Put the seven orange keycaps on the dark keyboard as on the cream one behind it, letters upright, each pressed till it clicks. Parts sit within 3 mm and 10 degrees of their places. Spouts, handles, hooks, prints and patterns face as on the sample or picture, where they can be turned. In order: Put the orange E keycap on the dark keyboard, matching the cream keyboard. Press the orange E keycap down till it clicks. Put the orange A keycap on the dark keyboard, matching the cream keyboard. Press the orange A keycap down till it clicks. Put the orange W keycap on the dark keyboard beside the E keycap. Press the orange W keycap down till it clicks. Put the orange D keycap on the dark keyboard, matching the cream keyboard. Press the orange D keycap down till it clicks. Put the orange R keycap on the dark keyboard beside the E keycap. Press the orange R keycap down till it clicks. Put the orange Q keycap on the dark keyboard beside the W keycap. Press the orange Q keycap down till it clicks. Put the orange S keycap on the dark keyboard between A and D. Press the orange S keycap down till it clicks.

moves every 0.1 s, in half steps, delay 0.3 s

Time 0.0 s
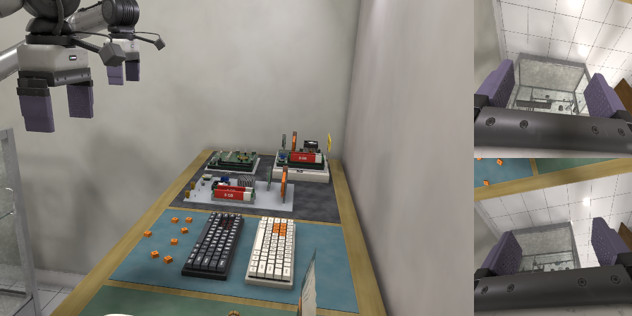C518 R434534390500600500485500401094e365501348 L422532512500600500485500401094e356502559

hold
B505500497
B518500488
B534500478
B545500471
B549501468
B544502471
B532502479
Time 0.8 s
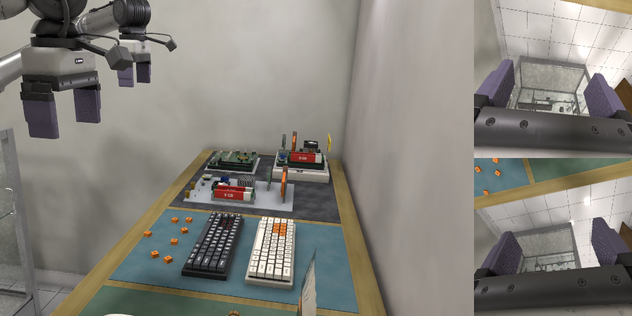C518 R443534380500600500479500402094e372501342 L438532503500600500479500402094e376502553

B515502490
hold
hold
hold
hold
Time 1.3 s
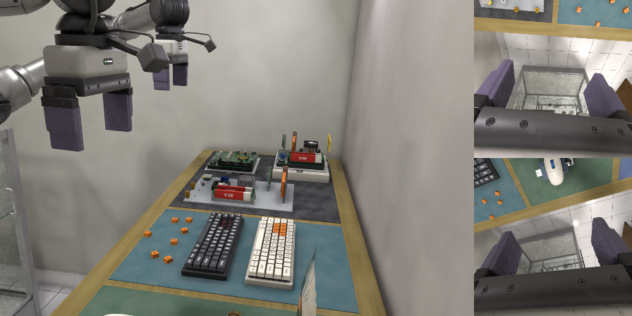C518 R454533368500600500473500404094e380501335 L457532491500600500473500404094e398502545

hold
hold
hold
hold
hold
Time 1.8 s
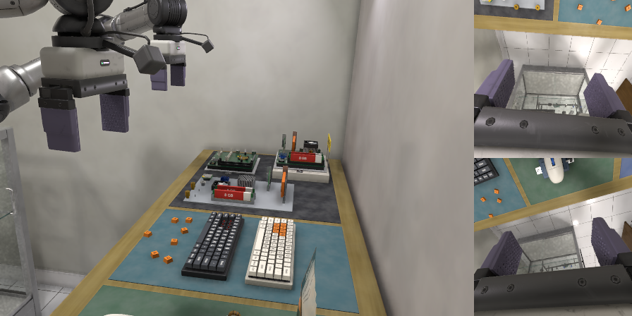C518 R453534369500600500473500404094e380501335 L456532491500600500473500404094e397502545

L501520494500500500460
L504542486500500500460
L506564479500502500460
L507580475
L507594471500500500460e521522492
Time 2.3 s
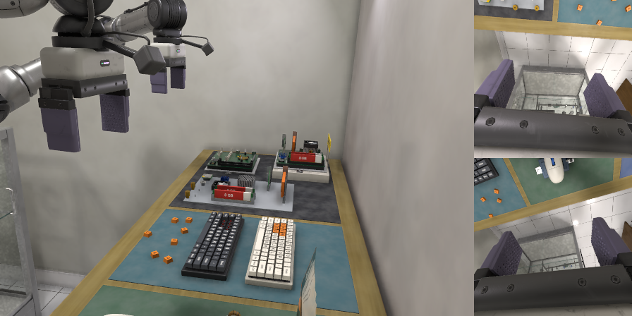C518 R453534369500600500473500404094e380501335 L456536490500600500473500404093e398504546

L510602467500500500460
L510604465500502500460e533546490
L510606467498502500467e534548488
L508606467498502500500
L508606467
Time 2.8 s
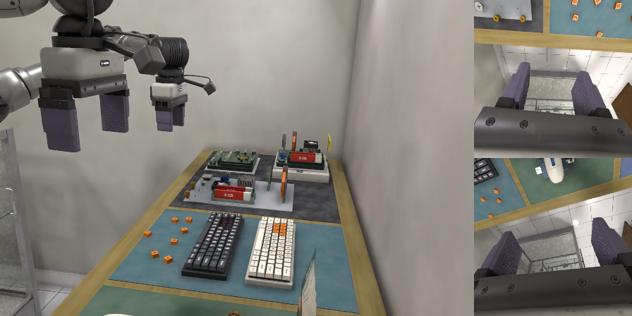C518 R453534368500600500473500404094e380501335 L459562482500600501472500404048e405512543

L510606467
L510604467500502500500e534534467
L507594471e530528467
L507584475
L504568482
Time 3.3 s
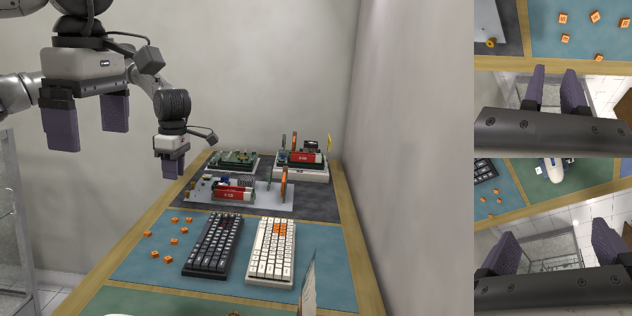C518 R453534368500600500473500404094e380501335 L461591473499600500471500404024e414523536

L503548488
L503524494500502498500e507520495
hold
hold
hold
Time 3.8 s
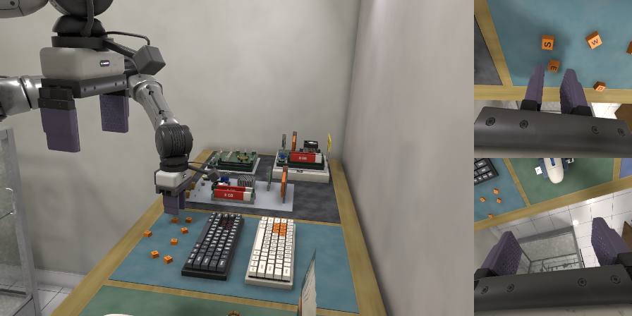C518 R453534368500600500473500404094e380501335 L462607468500600500470500405024e419530530

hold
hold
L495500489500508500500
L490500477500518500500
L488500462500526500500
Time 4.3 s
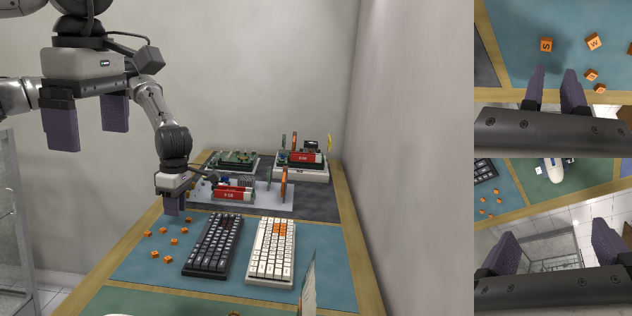C518 R453534368500600500473500404094e380501335 L462607468500600500469500405024e419530530

L487500456500530500500
L486502462500528500500
L489502475500520500500
L493500487500512502500
hold
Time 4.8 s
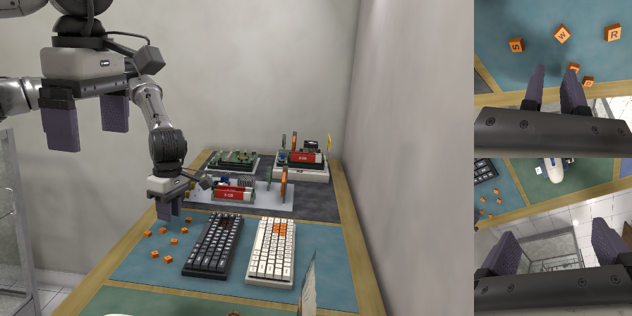C518 R453534368500600500473500404094e380501336 L459607459500600500449500414024e422530525

L500500500500500500500
L500500500
hold
L500496500500500500536
L500476500
L500458500e493476505
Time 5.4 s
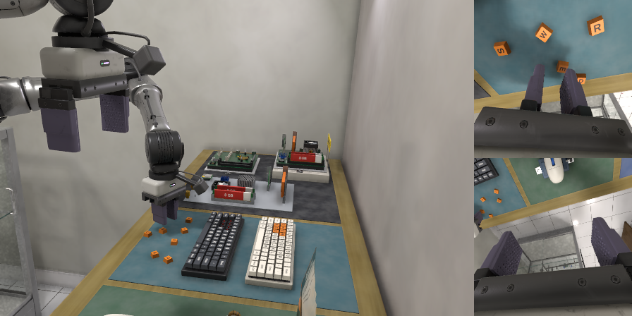C518 R453534368500600500473500404094e380501335 L458607457500600500444500417024e422531524

L502468500e493478505
L502488500
hold
hold
hold
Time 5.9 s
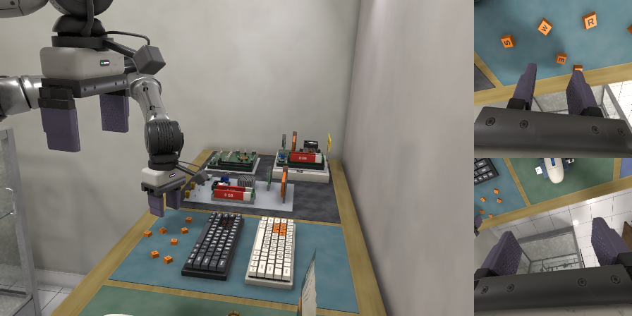C518 R453534369500600500473500404094e380501335 L458601457500600500444500417051e421527525

L499514494500502500461
L495526487
L494530485500502500500
L495526487498502500500
L497516492
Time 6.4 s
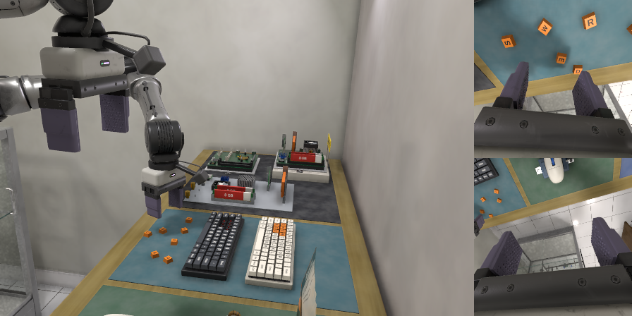C518 R453534369500600500473500404094e380501335 L458603456500600500444500417060e422529523

L498506498500502500500
hold
hold
hold
hold
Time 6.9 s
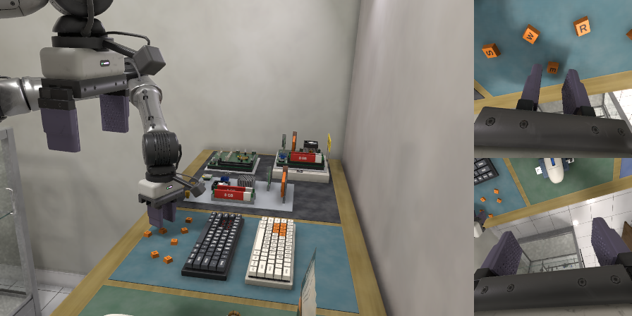C518 R453534368500600500473500404094e380501335 L457608454500600500442500418021e423530522

L500516500
L502532500
L500532500
L500522500
L500512500
L500504500
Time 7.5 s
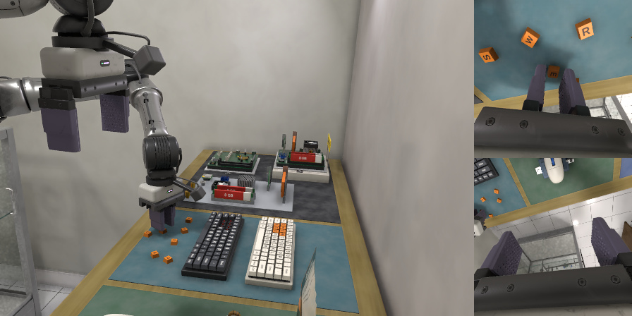C518 R453534368500600500473500404094e380501335 L457612454500600500442500418021e424533521

hold
L500500500500498500488
hold
L500500500500500500500
hold
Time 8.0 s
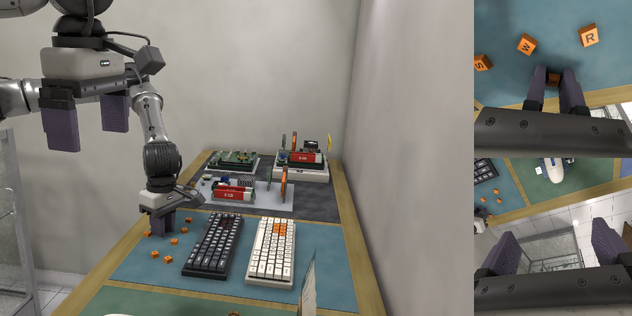C518 R453534368500600500473500404094e380501335 L457614454500600500443500418021e424534521

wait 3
L498504500500500500495
hold
hold
L506496501500478500500e501488494
L516486500500454500500
L530472499500438500500
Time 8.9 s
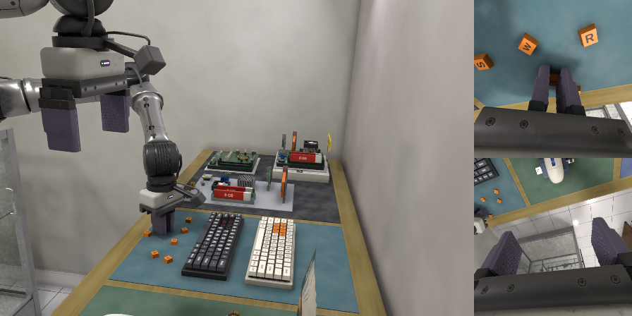C518 R453534368500600500473500404094e380501335 L457613454500600500443500418013e424534521

L540464500500426500500
L552464500500414500500e506486479
L563468497500408500500e509486469
L571478498500406500500e512496463
L573488498500406500500e513500457
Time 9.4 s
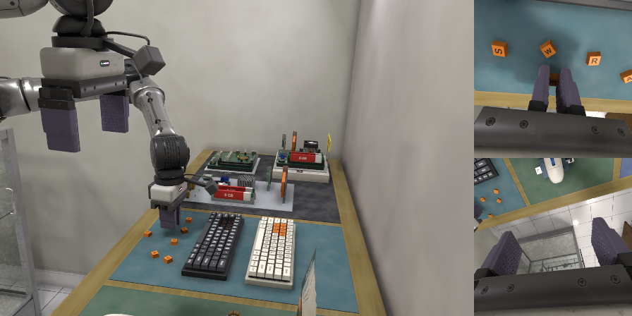C518 R453534368500600500473500404094e380501335 L464607454500600500492500400013e425530518

L572496500500406498500
L572500500500408498500
L566504499500412500500
L559506498500422500500
L546506499500438498500e511514453
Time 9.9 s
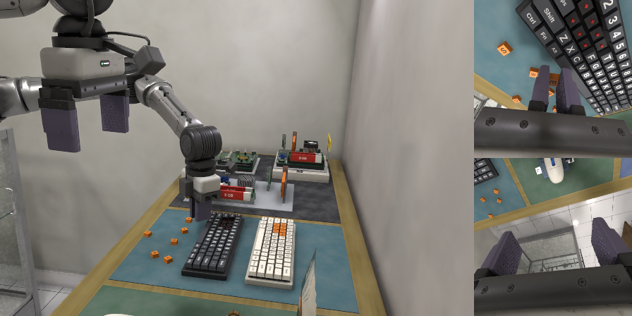C518 R453534368500600500473500404094e380501335 L484603454500600500572500431013e428531506

L532506500500454498500
L516504500500474498500
hold
L500500500
hold
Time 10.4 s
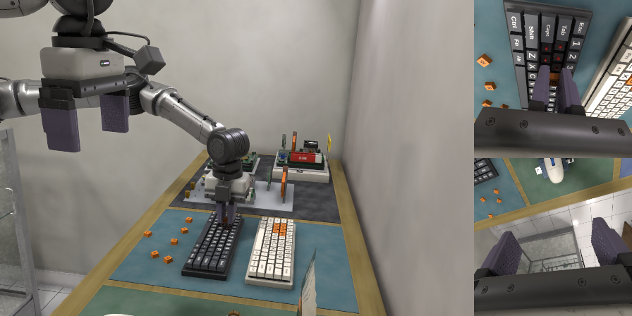C518 R453534368500600500473500404094e380501335 L496604453500600500599500484013e430536496

hold
L500506502
L500512504
L502514504
L502512502500500502510
L500506500500500502507
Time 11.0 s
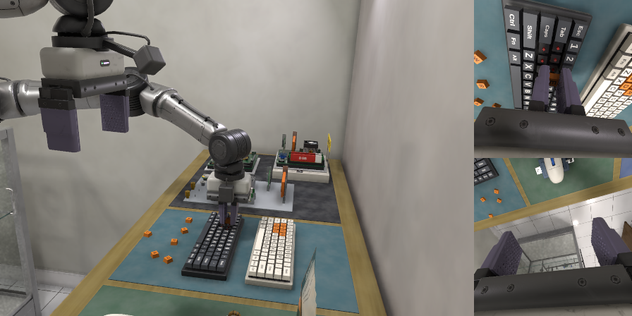C518 R453534368500600500473500404094e380501335 L497605453501600500599499485013e430536496

hold
hold
L500502500
hold
hold
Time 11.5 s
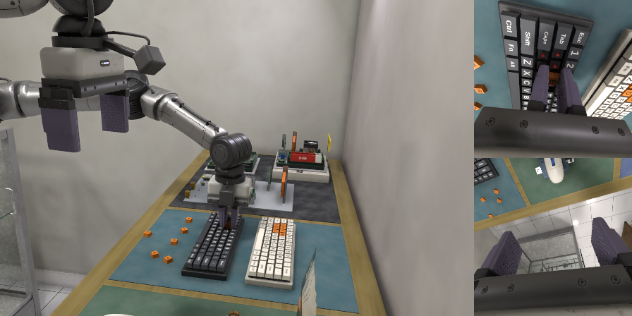C518 R453534368500600500473500404094e380501335 L497607454500600500599500485019e430537496

hold
L500496498500500500490
L498490496500500500486
hold
L500496500
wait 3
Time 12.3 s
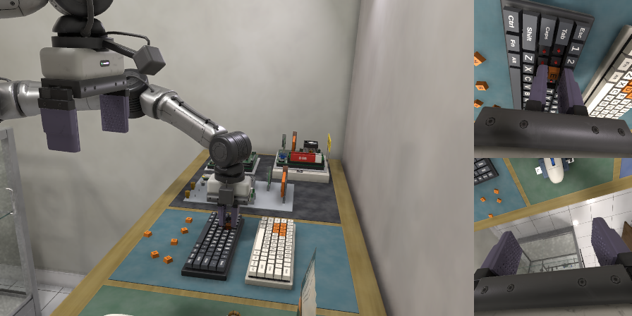C518 R453534368500600500473500404094e380501335 L496606453500600500599500485009e430537496

L500502500
L500510500
L500518500
L500526500
L500534500
L500536500
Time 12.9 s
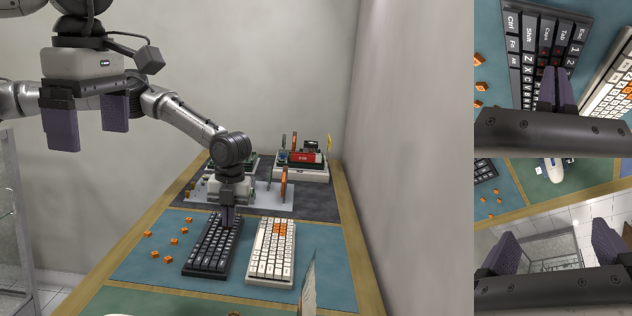C518 R453534368500600500473500404094e380501335 L497607453500600500599500485002e431538495

L498536500
hold
hold
L498508500
L496484498500502500518
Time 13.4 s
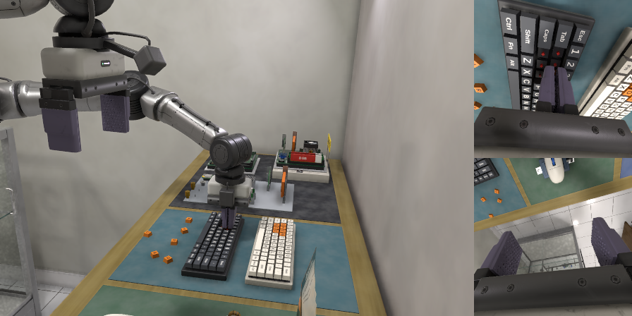C518 R454534369500600500473500404094e380501335 L497607453500600500599500485003e431538495

L481476488500512500500e497472508
L464478476500522498500
L448488464500532500500
L435492455500540500500
L427494450500544500500
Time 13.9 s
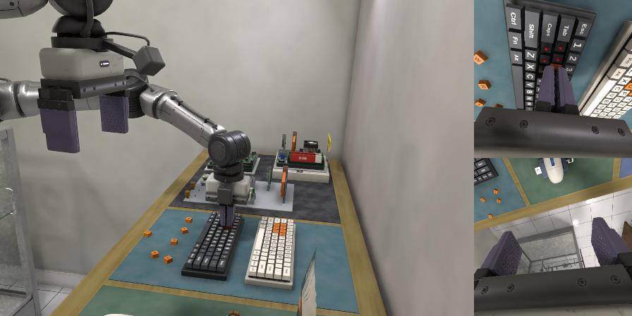C518 R453534368500600500473500404094e380501335 L494604451500600500598500479012e430533497

L421496447500546500500
L419500447500548502500e496478498
L421506447500548502500e497482492
L429512450500544502500e499492488
L438516457500540500500e502500486
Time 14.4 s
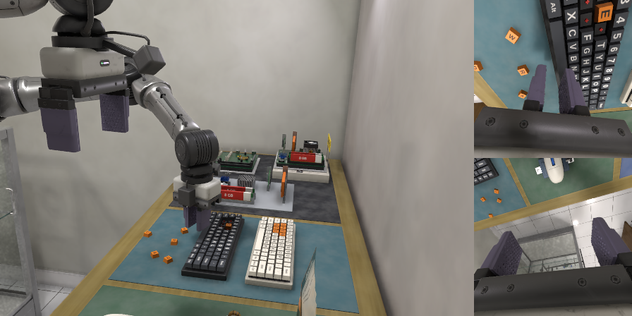C518 R453534368500600500473500404094e380501335 L475602439501600500582500443021e429527500

L453520469500532500500e501502488
L468520478500524502500
L483512490500514502500
L494504497
hold
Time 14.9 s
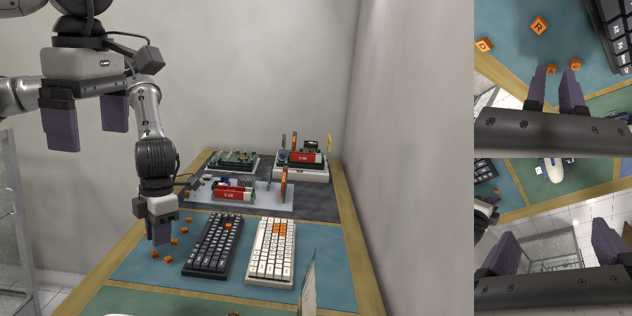C518 R453534368500600500473500404094e380501336 L458606428500600500556500417021e429527496

hold
L506518503
L508534505
L506532505
L502522502
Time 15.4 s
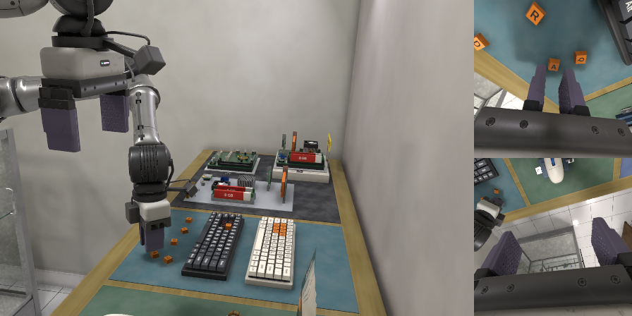C518 R453534368500600500473500404094e380501336 L457609427500600500553500415021e429528496

hold
L500504500
hold
L500500500500500500488
hold
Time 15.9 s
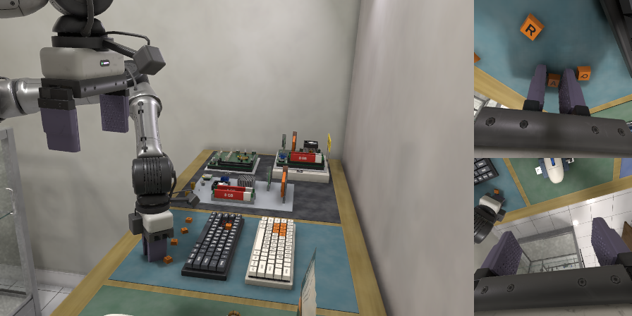C518 R453534368500600500473500404094e380501335 L458614428500600500553500415021e430531495

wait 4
L500504498500500500495
hold
hold
L509492507498508500500
L520480518498518500500
L535466534500526500500
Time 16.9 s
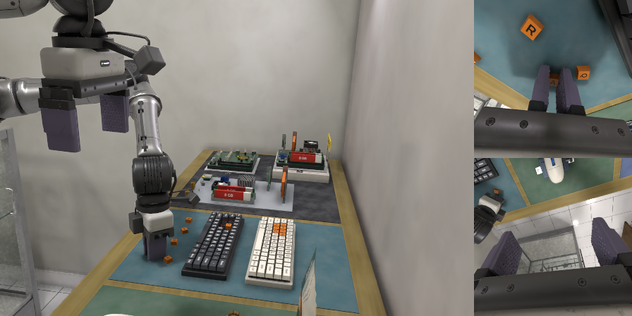C518 R453534369500600500473500404094e380501335 L458613428500600500553500415013e430531495

L549460546502532500500
L564462559500536500500e492490533
L573472568500538500500
L578486575500540500500
L576498575500540500500
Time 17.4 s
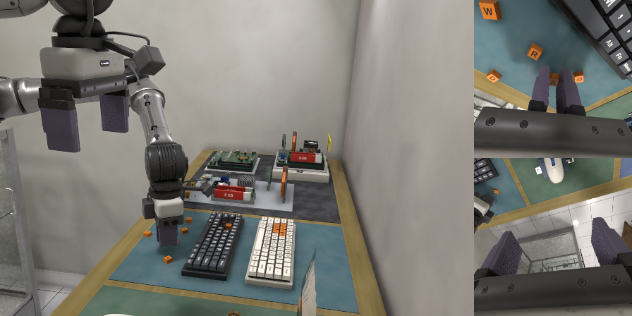C518 R453534368500600500473500404094e380501335 L467606436500600500533500406013e429530503

L571502568500538498500
L564504559500534498500e502518500
L549506546500526498500
L535508532502520498500
L518506516502512500500
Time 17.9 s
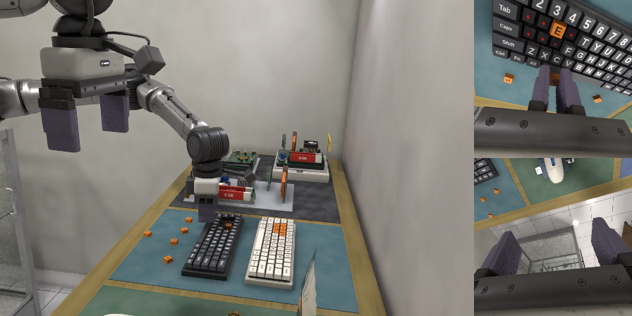C518 R453534368500600500473500404094e380501335 L487604455500600499497499400013e428535507

L506502505500504500500
hold
hold
L502506500
L502512500
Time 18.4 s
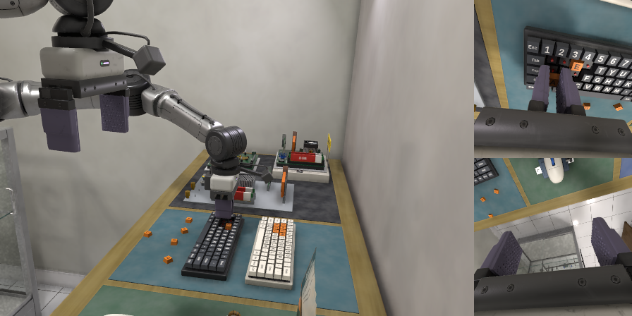C518 R453534368500600500473500404094e380501335 L494605461500600500485500401013e429537506

L500514500
L500510500500502500510
L500506500500502500507
L500502500500500500500
hold
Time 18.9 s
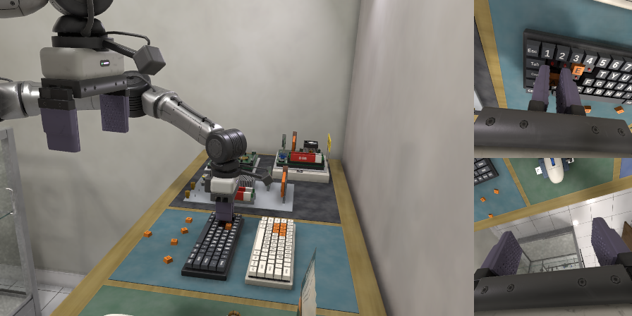C518 R453534368500600500473500404094e380501335 L494607461500600500485500401013e429539506

hold
hold
hold
hold
L500496502500500500490
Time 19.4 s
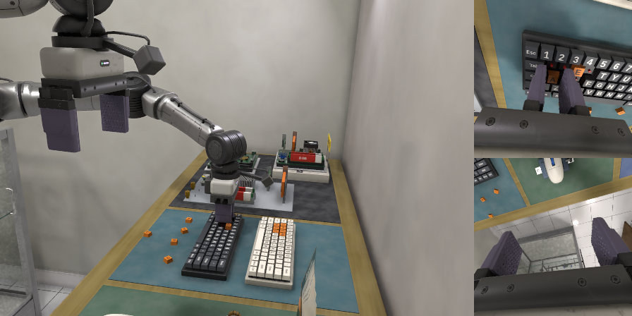C518 R453534368500600500473500404094e380501335 L494607461500600500485500401020e429539506

L500490500500500500486
L500492500
hold
L500508500
L500518500
L500526500
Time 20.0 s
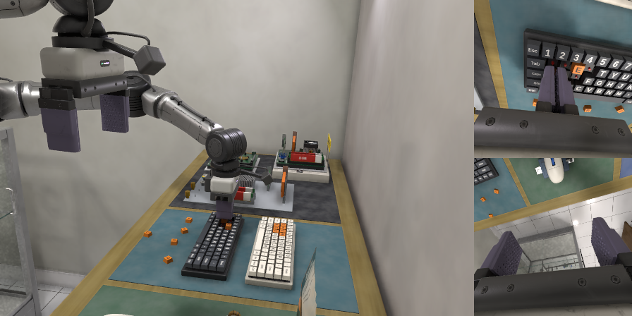C518 R453534368500600500473500404094e380501335 L494606461500600500485500401002e429538506

L498534500
L498536500
hold
L498536500
hold
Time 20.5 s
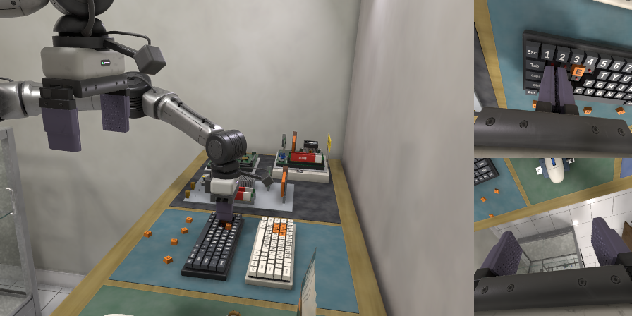C518 R454534369500600500473500404094e380501335 L494607461500600500485500401002e429539506

L498530500
L498508500
L496484500500498498522e498480504
L479474494500484498500
L461474490500468500500
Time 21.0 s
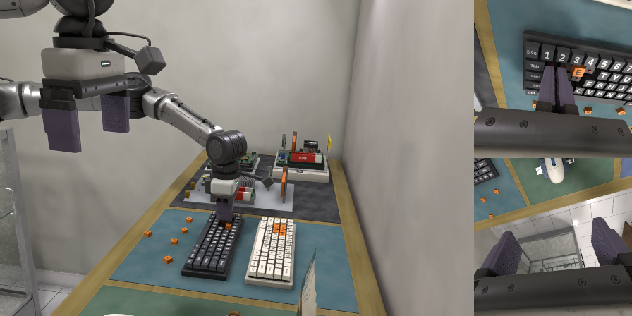C518 R454534368500600500473500404094e380501335 L494607461499600500485500401002e429539506

L441486486498456500500
L430494480498448500500
L428506480500446500500
L433516483500446500500e492482517
L449522486500454502500
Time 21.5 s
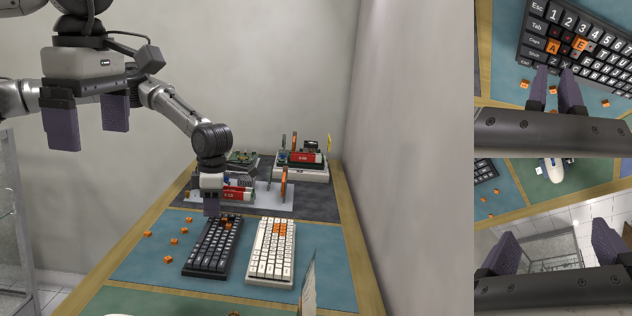C518 R453534368500600500473500404094e380501336 L482603458500600500516500401024e426532513

L467522490500466502500
L484516496500482500500
hold
hold
hold
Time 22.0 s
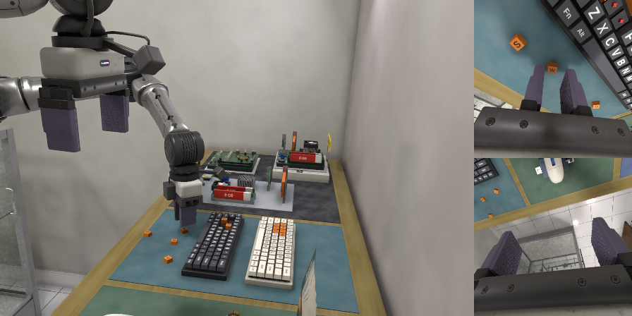C518 R453534368500600500473500404094e380501336 L470607455500600500549500413024e425530516

L500516500
L500532500500498502500
L500534500
L500522500
L500510500
hold
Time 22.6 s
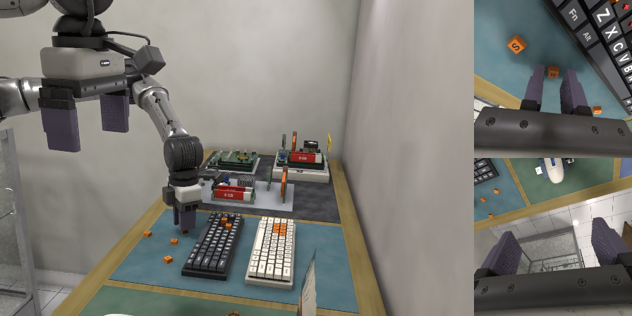C518 R453534368500600500473500404094e380501335 L470612455499600500550500414024e426533515

hold
L500500500500500500485
hold
hold
hold
hold
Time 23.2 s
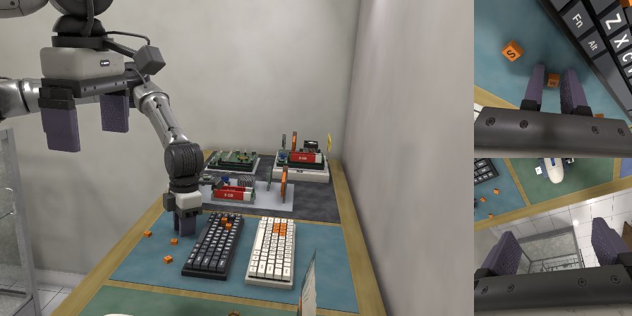C518 R453534368500600500473500404094e380501335 L470614455499600500550500414024e426533515

L500506500500500500494
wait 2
L504492500500512500504
L510478501500524500500
L526460501500532498500e498482496
L544452505500538500500e501484488
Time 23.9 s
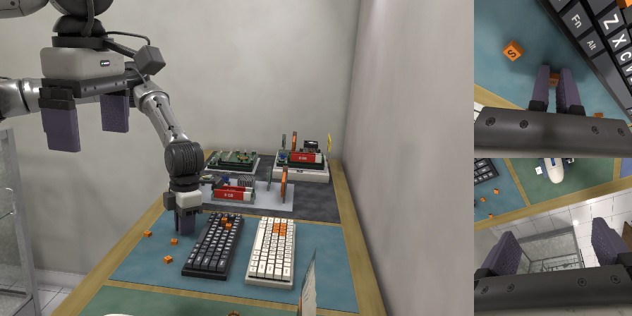C518 R453534369500600500473500404094e380501335 L470613455499600500549500413013e426533515

L564462505500544500500e507500477
L578480507500546500500e512516463
L578494507500546500500e515528455
L572502506500542498500e515530451
L556508506500532498500e511524457
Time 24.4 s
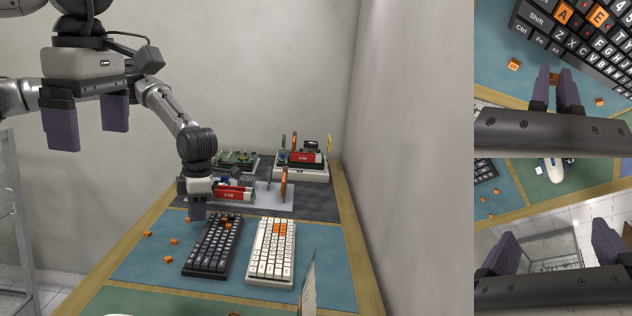C518 R453534369500600500473500404094e380501335 L482604456500600500516500401013e427533510

L540508504500524498500
L522506502
L506504499500504500500
L500502500
hold
